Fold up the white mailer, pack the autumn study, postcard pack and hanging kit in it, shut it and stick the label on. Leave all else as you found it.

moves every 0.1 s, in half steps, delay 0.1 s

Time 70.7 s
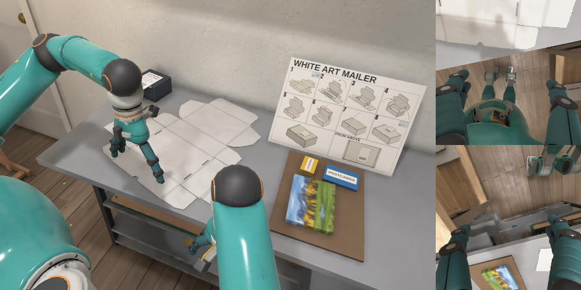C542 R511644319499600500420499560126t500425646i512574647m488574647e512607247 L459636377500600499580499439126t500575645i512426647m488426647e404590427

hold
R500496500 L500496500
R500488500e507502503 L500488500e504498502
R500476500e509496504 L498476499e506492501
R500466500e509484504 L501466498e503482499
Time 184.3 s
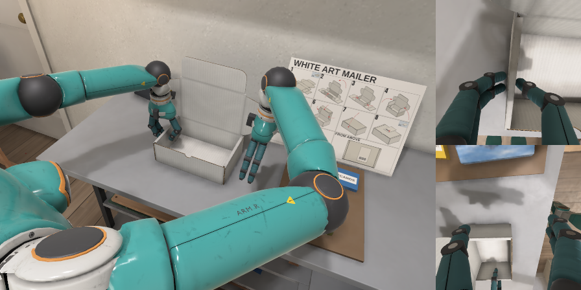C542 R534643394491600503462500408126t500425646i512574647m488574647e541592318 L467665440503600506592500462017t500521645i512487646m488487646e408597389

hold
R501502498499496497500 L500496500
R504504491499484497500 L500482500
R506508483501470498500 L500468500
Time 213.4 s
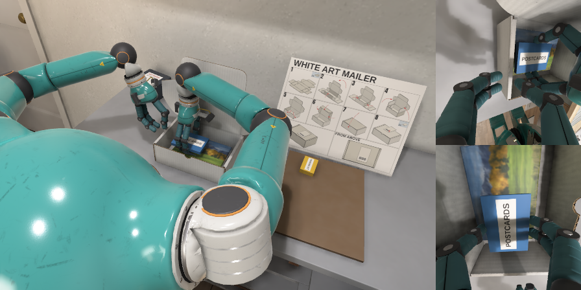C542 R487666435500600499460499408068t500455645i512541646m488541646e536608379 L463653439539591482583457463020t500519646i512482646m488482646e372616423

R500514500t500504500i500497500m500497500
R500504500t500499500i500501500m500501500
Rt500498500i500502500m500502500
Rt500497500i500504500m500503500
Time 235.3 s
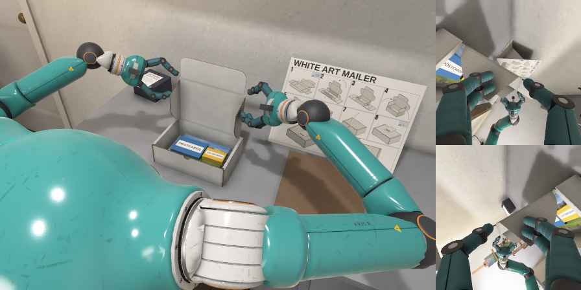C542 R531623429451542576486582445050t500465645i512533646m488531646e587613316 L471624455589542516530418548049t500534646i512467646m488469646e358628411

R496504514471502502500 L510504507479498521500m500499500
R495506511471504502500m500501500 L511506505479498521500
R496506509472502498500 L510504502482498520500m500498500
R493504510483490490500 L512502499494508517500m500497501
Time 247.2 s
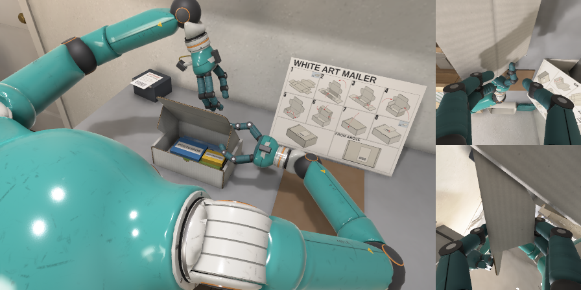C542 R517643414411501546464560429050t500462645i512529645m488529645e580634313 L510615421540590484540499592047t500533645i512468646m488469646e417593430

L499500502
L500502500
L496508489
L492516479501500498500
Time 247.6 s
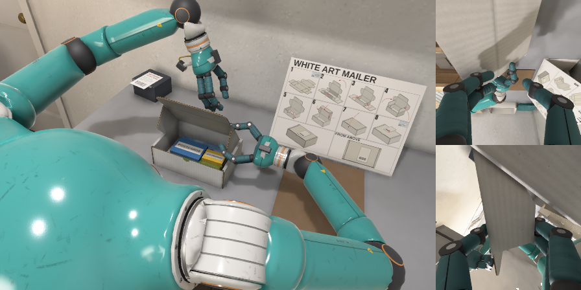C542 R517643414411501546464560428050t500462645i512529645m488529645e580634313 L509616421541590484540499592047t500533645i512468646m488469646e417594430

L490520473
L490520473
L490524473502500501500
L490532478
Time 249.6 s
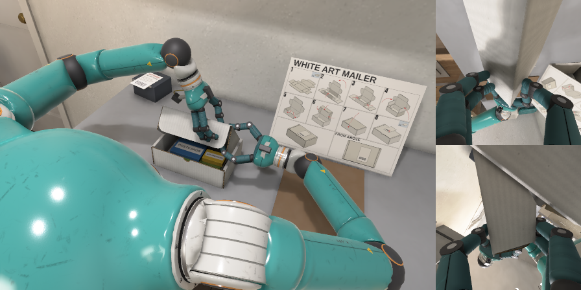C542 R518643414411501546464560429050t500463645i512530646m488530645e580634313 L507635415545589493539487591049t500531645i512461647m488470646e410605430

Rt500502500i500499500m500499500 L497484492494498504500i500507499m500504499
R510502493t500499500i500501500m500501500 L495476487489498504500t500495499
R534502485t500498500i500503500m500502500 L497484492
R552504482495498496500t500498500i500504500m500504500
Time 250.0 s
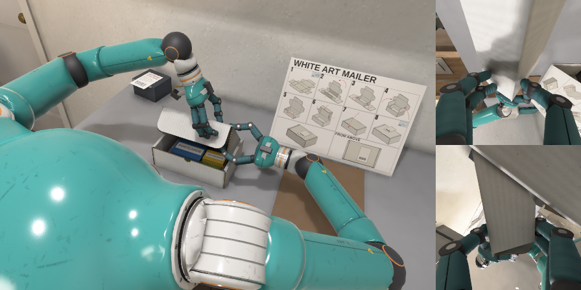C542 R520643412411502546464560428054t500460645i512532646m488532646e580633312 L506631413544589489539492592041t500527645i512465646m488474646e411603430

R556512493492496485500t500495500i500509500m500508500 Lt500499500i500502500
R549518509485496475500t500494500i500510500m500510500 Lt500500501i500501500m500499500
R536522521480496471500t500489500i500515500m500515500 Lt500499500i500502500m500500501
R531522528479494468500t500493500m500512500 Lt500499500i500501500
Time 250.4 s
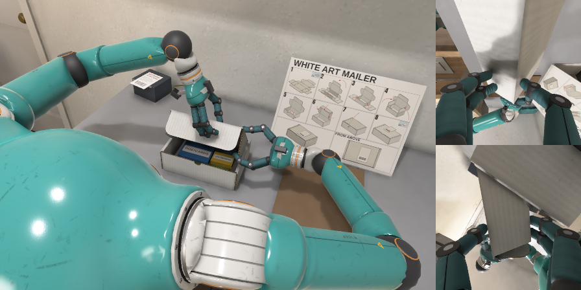C542 R529646412411516543473558423070t500455645i512542646m488541646e583627313 L507631413544589489539492592042t500529645i512465646m488474646e411603430

R527522532480494467500t500498500i500507500m500509500 Lm500500501
R523526531481494465500t500503500i500504500m500504500 Lt500499500
R523534531481496465500m500499500 Lm500499500
R520524533482496467500i500500501m500499500 Li500501500
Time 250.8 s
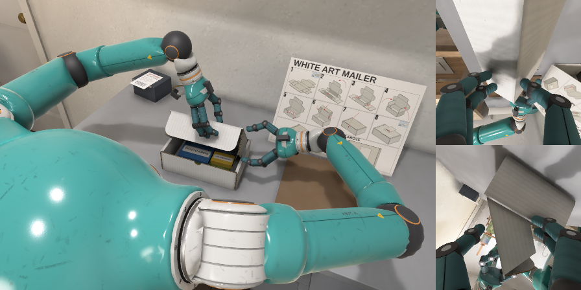C542 R535652418417543535490550414082t500451645i512548646m488552646e585617323 L507631413543589489539493592042t500528645i512464646m488473647e411603430

R518518533480494467500t500506500i500494500m500495501
R513522533480494467500t500499500i500499500m500498500 L500500500
R505532536481496469500t500507500i500494500m500493501
R490542531487496476500t500497500i500501500m500498500
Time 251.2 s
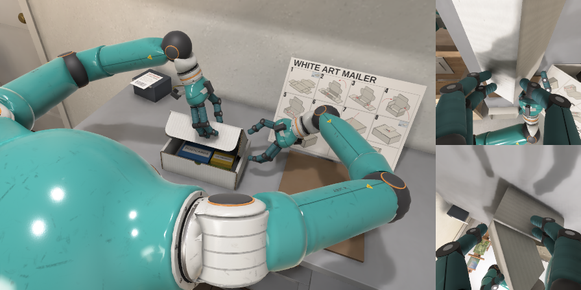C542 R538657425429566524504538407076t500454645i512545646m488549646e582610336 L507631413543589489539492592043t500528645i512464646m488473647e411603430

R467550520493498486500t500502500i500497500m500496500
R456546504t500497500i500502500m500499500 Lt500501500
R462526487m500499500
R475508477t500498500
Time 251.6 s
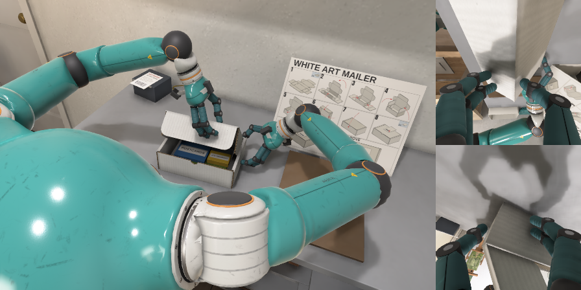C542 R532667428435573519509532406074t500455646i512544647m488546646e577611344 L506631413543590489539493592043t500529645i512464646m488473647e411603430

hold
R496500494 Lt500504500i500505500m500496500
Li500507500
Rt500502500 Li500508500
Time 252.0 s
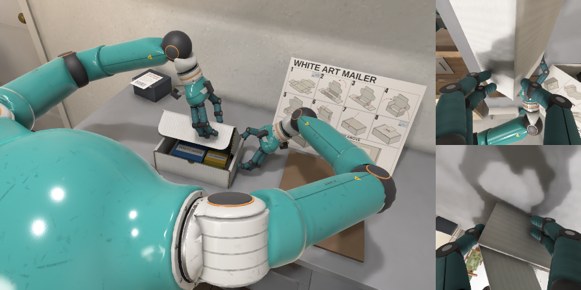C542 R530668426435573520508532406077t500451645i512545647m488546646e579612342 L507631413543589489539493592046t500531645i512463646m488471647e411603430

Li500508500
Rt500503500 Li500508500
R500500500500500500500 L500500500500500500500
hold
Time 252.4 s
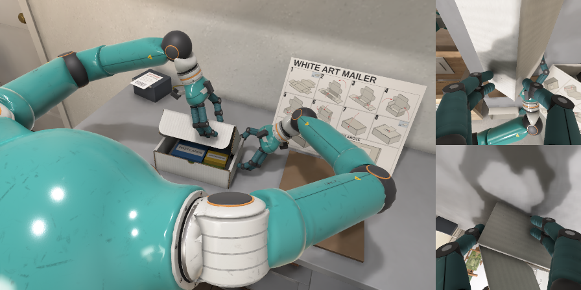C542 R530668426435573520508532406077t500452645i512545647m488546646e579612342 L506631413543590489539493592047t500533645i512468647m488469647e411603430

Rt500504500 Li500506500
hold
hold
R498500499502498501500 L501502503i500504499
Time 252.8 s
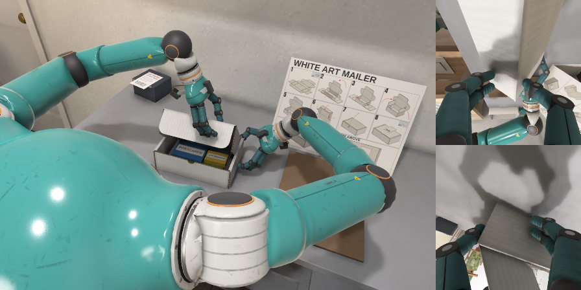C542 R530668426435573520508532406077t500452645i512545647m488546646e579612342 L506631413543590489539493592047t500533645i512469647m488469647e411603430

R499498497t500504500 L503504504503500499500
hold
hold
Rt500504500
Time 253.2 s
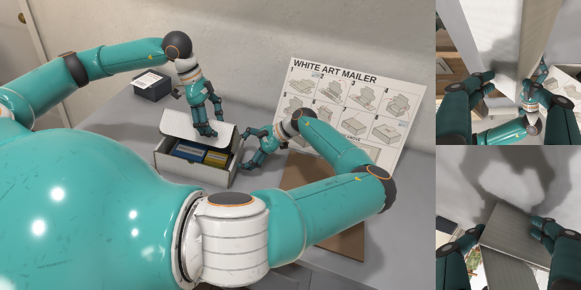C542 R530667426435573520508533406076t500452645i512545647m488546646e579612341 L507631413543590489539492592047t500533645i512469647m488469647e411603430

Li500503499
Rt500504500
Rt500504500 L509506500505494498500
L521514499511486496500
L521524503511488496500
L511530510i500503500
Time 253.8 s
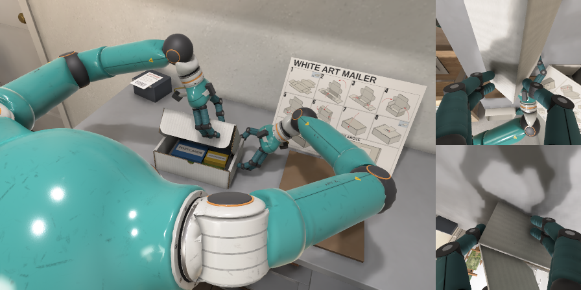C542 R530667426435573520508533406076t500453645i512545647m488546646e579612341 L509632413545589495534488593047t500533645i512469646m488469647e413603430

R498500499 L501534503511498496500
L496534489521500492500
L493534481529500489500i500502500
L491534481529500489500t500499500
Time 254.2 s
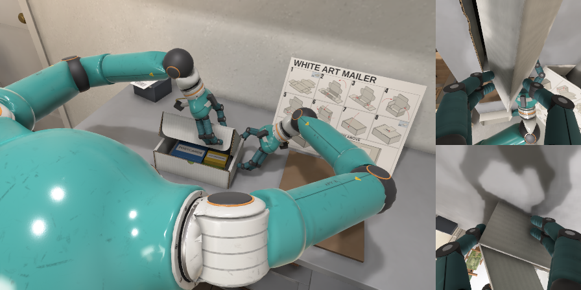C542 R530667426435573520508533406076t500453645i512545647m488546646e579612341 L510639413548587507531475592047t500533645i512469646m488469647e411607429

L491536481528500491500i500502501
L492536483528500491500
L493536486529500489500
L495536487529500489500
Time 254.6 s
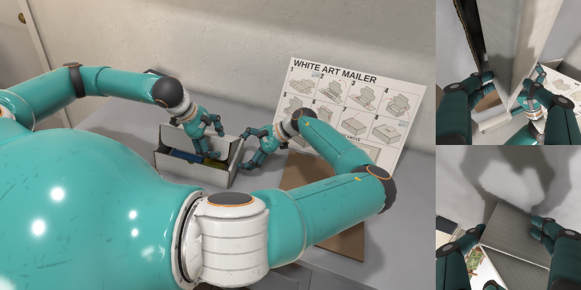C542 R530667426435573520508533406076t500453645i512545647m488546646e579612341 L508645409554581523529457585047t500533645i512469647m488469647e411611428

L497524492519500493500t500499501
L499512497508500497500
hold
Lt500498500
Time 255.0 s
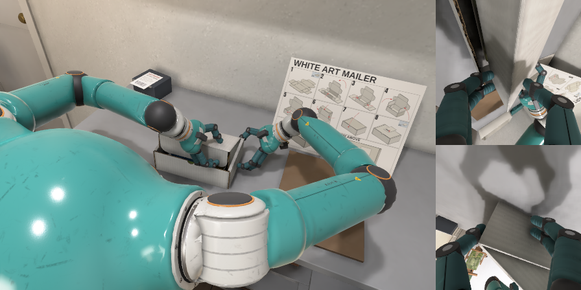C542 R530667426435573520508533406076t500453645i512545647m488546646e579612341 L508650407558574534526444578048t500534646i512468647m488469647e411616427

L499502502t500499500i500501500m500498500
L494500499491500505500t500502500i500498500m500496500
L489498495479498512500t500500499i500500499m500499500
L485496493472498518500t500506499i500494499m500493500
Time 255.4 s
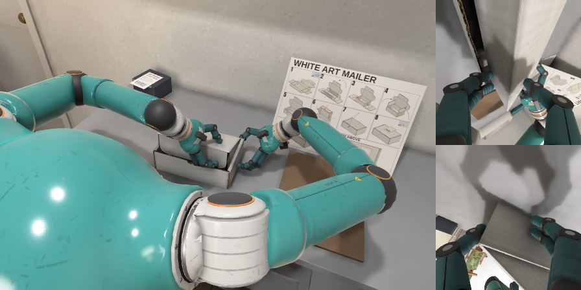C542 R530667426434573520508533406075t500454645i512545647m488546646e579612341 L507650406555579529528450582053t500536646i512465647m488467647e411615428

L482496492470498517500t500502499i500499499m500498500e497480505
Rt500501500 L483494490468496516500t500509499i500492499m500491500
L484492488467496518500t500507499i500494500
Rt500498500 L487502490474498514500t500506499
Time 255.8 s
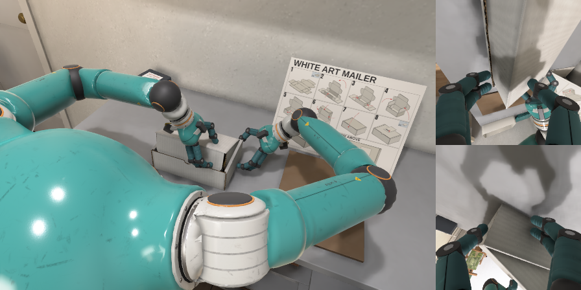C542 R530667425434573520508533406073t500456645i512545647m488546646e579612341 L503648404544589510531475592069t500545645i512459646m488460647e410611428

Rt500497500 L492516489483500508500
L493528490489500506500
L495532491489500504500t500497501
L496532494489500504500t500496501
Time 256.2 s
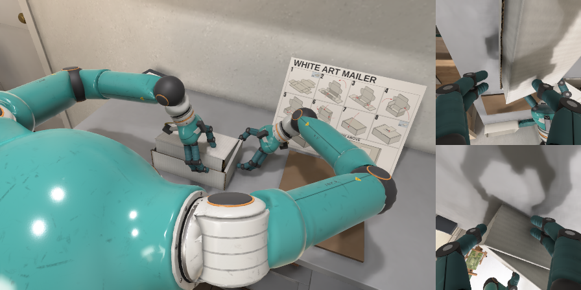C542 R530667425434573520508533406075t500453645i512545647m488546646e579612341 L502653401540592501532485594075t500549644i512458646m488458647e410614428

L498530495492500503500t500495501
L498526495t500494501
L499522497t500494501
L501514498t500494501
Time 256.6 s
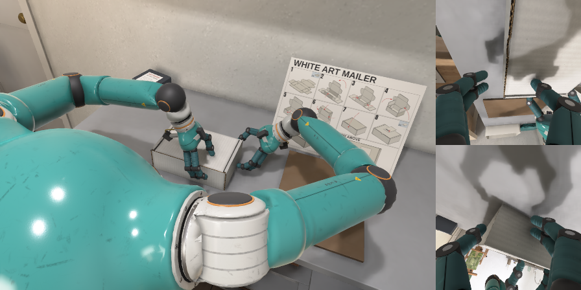C542 R530667425434573520508533406075t500453645i512545647m488546646e579612341 L501657401539592498532488594072t500546645i512458646m488458647e409617427

hold
Lt500494500
L501510498496500503500
Lt500495500i500502500m500502500
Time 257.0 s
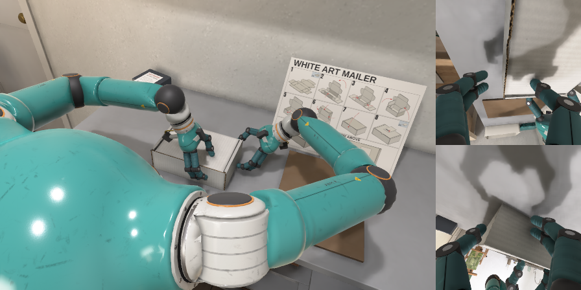C542 R530667425434573520508533406075t500453645i512545647m488546646e579612341 L501657401540592499531487594072t500546646i512458646m488458647e409617427

R512484499500496500500 L498490499t500490500i500505500m500505500
R529462496500492500500t500499500i500501500m500501500 L496464500t500487500i500507500m500507500
R533440491 L480454524502502501500t500488500i500512500m500512500
R524430482t500498500i500502500 L455466550508502502500t500488500i500512500m500512500
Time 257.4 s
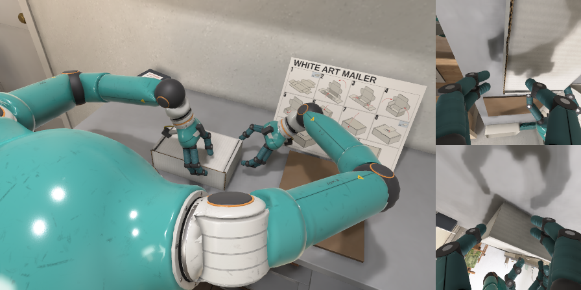C542 R535660424434573518511533406076t500453645i512546647m488546647e580608340 L499652403538592499532488594054t500535646i512464646m488464647e408614428

R512448484t500495500i500505500m500504500 L436480567512502503500t500495500i500511500m500511500
R504474491500498500500t500498500i500502500m500502500 L429490573514502504500t500495500i500505500m500505500
R502492496t500493500i500507500m500508500 L429496577514504504500i500501500m500501500
R503496499500498500500t500499500i500501500m500501500 L430496575514504504500t500491498i500504499m500505499e420472496
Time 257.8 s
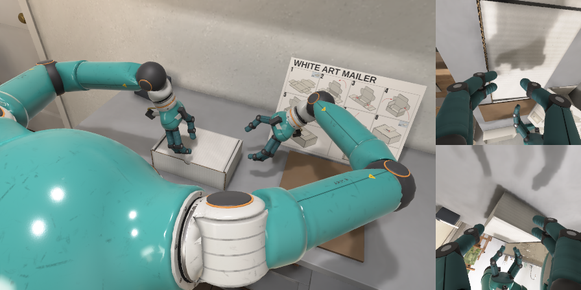C542 R536652422434573517512533407082t500450646i512549647m488549647e582604338 L486649416537593506534480592038t500528646i512473646m488473647e395610429

R501496498501498498500t500491500i500509500m500509500 L428494574514502504500t500498500i500501500m500501500
R502496496501498498500t500497500i500501500m500501500 L428494574514502504500t500493498i500506499m500506499
R503498495503490493500t500492500i500508500m500508500 L428496574514504504500t500503501i500500501m500500501
R504498491508482488500t500487500i500514500m500514500 L430496575514504504500
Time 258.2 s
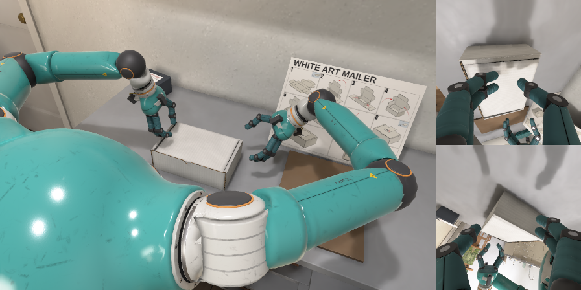C542 R537651421435574516517534408095t500443646i512555647m488555647e582603338 L468648435534593516537471588029t500522644i512477646m488477646e374603426

R502498490509478485500t500482500i500519500m500519500 L430496575514502502500m500498500
R502502490510474483500 L430496575514502502500m500499500
R502502492511472481500 L428496574514502504500
R502502492509472480500i500502500 L428496574514502504500
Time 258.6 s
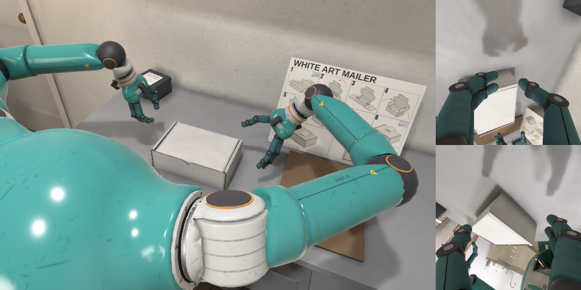C542 R537652419441580511535538415126t500426646i512573647m488573647e582602339 L454647450533591524539464584034t500526646i512475647m488475647e363600422

R501502494509472480500 L430496575514502502500
R501502494511472481500 L430494575514504502500e459474474
R500500496511474481500 L429496573514504504500
R498498495511474481500 L428496574514502504500
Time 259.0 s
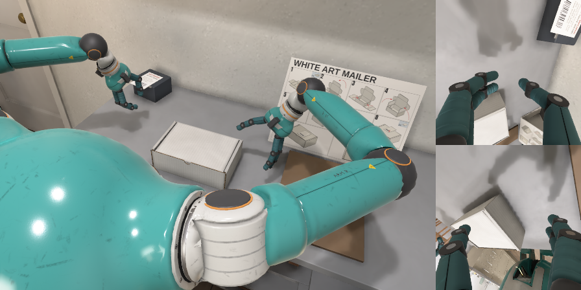C542 R538652417454588507560537429126t500425646i512574647m488574647e582599341 L436645469531589534543455579034t500526646i512475647m488475647e351594415

R497498496511472481500 L430496575514502502500
R497496496511472481500 L429496577516502503500
R495496497511472481500 L447510577520502500500
R495496497511472481500 L470526583525502494500
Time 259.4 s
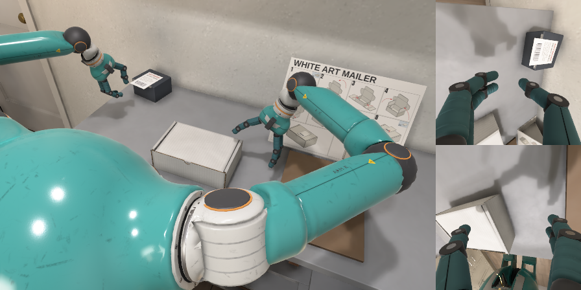C542 R537652416464593506577533445126t500425646i512574647m488574647e581597342 L422645484530586542545448573034t500526646i512475647m488475647e347592412

R492494498511474481500 L502544580528500487500
R492494498511474481500 L528558573530500483500
R496496500506482487500 L530546545522500486500
R498498499503492495500 L515520516
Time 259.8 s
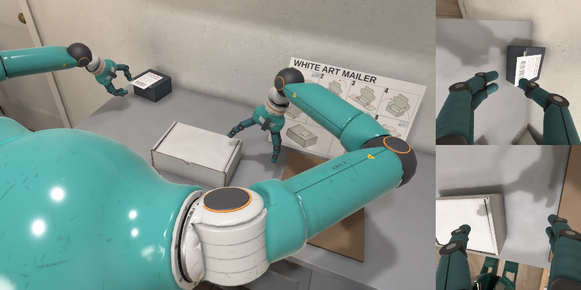C542 R536651416476597509590525464126t500425646i512574647m488574647e581595343 L424655500538573558540431561034t500526646i512475647m488475647e349601413

hold
hold
hold
hold
L515510516506500496500t500499500i500501500m500501500
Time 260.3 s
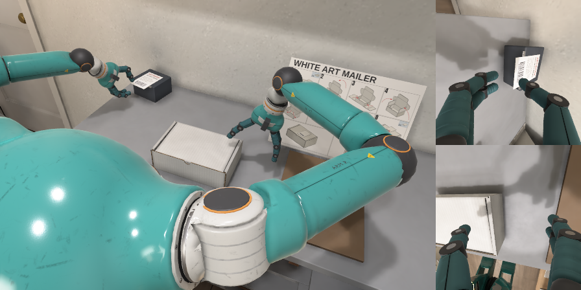C542 R536650416477597509591524466126t500425646i512574647m488574647e580594343 L425655501538571560538429559034t500526646i512475647m488475647e350604413

R500500500 L525516532510500493500
L526518534510500493500t500495499i500504499m500504499
L521510532509500495500t500499500i500501500m500501500
L517506525t500499500i500501500m500501500e523508513
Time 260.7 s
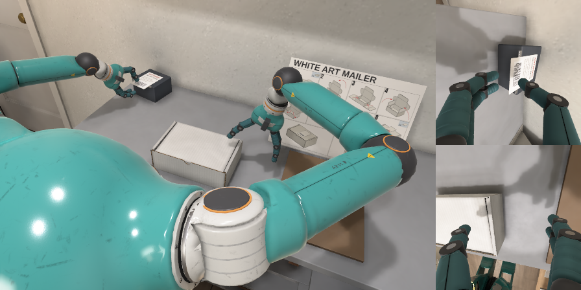C542 R536651416477597509591524466126t500425646i512574647m488574647e580594343 L429658507541565564535424555030t500524645i512477647m488477646e355610416

L513502519
L508500511
hold
hold
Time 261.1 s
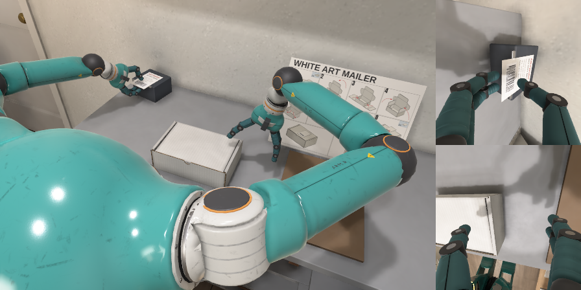C542 R536650416477597509591524466126t500425646i512574647m488574647e580594343 L432659511542564564535423554030t500524645i512477647m488477647e358610418

L500500500t500496500i500505500m500504500
Lt500495500m500505500
Lt500495500i500505500m500505500
Lt500495500i500506500m500505500
Lt500495500i500505500m500505500
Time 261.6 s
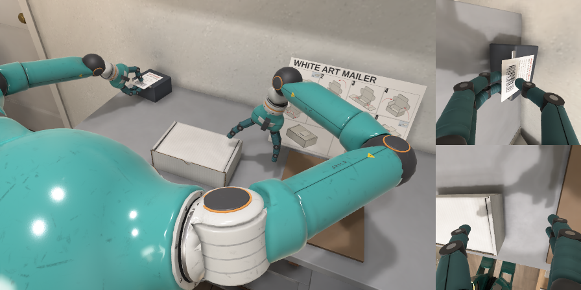C542 R536650416477597509591524466126t500425646i512574647m488574647e580594343 L432659511541564564535423554021t500519645i512482647m488481647e358610418

Lt500495500i500505500m500505500
Lt500495500i500506500m500505500
Lt500495500i500506500m500505500
Lt500495500i500506500m500505500
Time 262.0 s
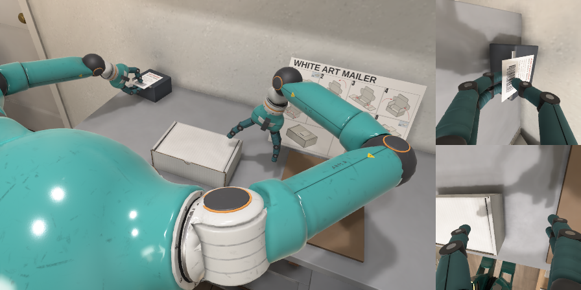C542 R536650416477597509591524466126t500425646i512574647m488574647e580594343 L432659511542564564535423554009t500513645i512488647m488487647e358610418

Lt500495500i500506500m500505500
Lt500495500i500506500m500505500
Lt500500499i500501500m500505500
Lt500497498i500504498m500502499
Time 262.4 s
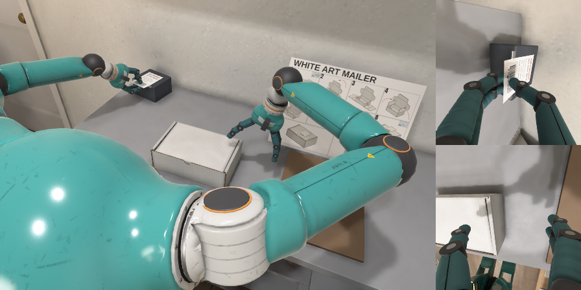C542 R536650416477597509591524466126t500425646i512574647m488574647e580594343 L432659511542564565535423554000t500509646i512492648m488492647e358610418

Lt500492496i500507496m500505497
Lt500487494i500510495m500507496
Lt500487494m500507496
hold
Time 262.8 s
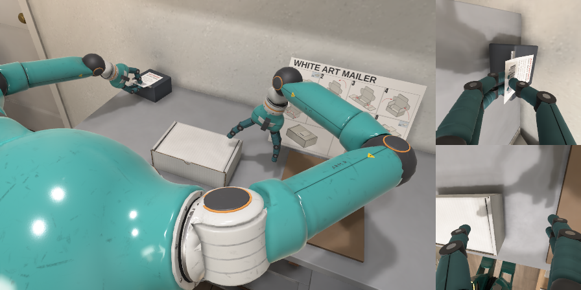C542 R536650416477597509591524466126t500425646i512574647m488574647e580594343 L432659511542564565535423554000t500509645i512494646m488494646e358610418

hold
L494494493
L489484486
L483474475494500504500
